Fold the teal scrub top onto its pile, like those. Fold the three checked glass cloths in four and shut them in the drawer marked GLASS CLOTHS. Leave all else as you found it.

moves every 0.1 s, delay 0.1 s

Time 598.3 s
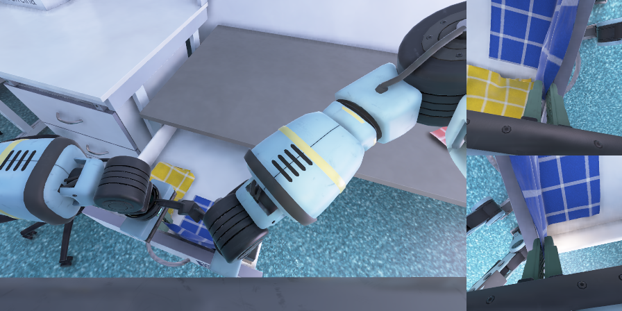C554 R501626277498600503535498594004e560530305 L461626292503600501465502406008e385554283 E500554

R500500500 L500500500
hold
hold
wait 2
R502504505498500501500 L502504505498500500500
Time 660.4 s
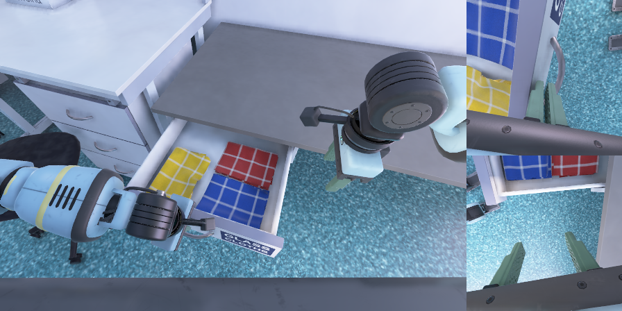C554 R553591310502600510518490598060e625538280 L472639300508597524469525408004e395560289 E500554

L508499521504501498500
L509499521505501498500
L509499522505500498500
L509499522505500498500
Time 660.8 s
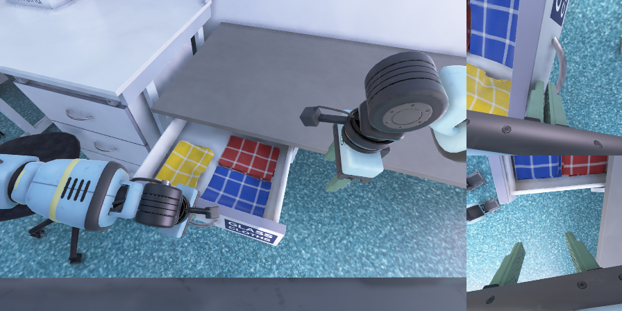C554 R553591310502600510518490598060e625538280 L474639307510595529469530410004e396561290 E500554

L510499523505500498500
L510499524506501498500
L510498524506501498500e508498505
L510498524505500498500
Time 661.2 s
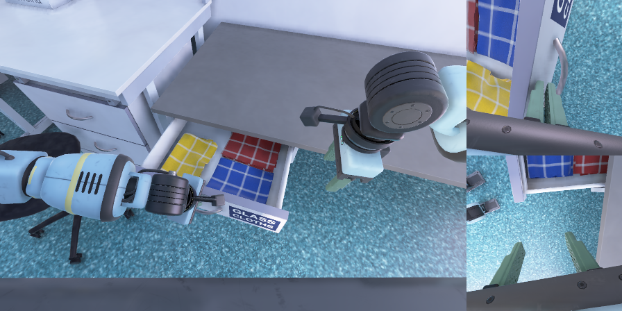C554 R553591310502600510518490598060e625538280 L478639318513592536470538413004e400561292 E500554

L510499525506500498500
L510499525506501498500
L510499525505501498500
L510498525505500498500
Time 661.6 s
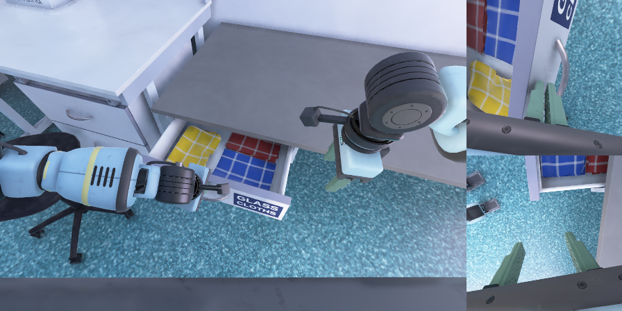C554 R553591310502600510518490598060e625538280 L482639328515589543471545416004e403562294 E500554

L510498524506500498500
L509499524506500498500
L509499524506501498500
L509499523505501498500e510500504
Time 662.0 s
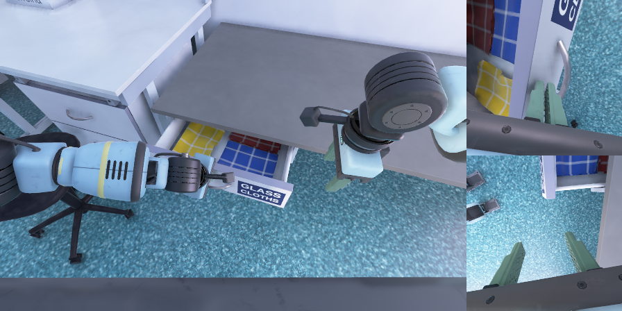C554 R553591310502600510518490598060e625538280 L485639339517585549473552419004e407563295 E500554

L509499522505500498500e511499505
L509499522505500498500e511502504
L509499521505500499500
L508499520505500499500
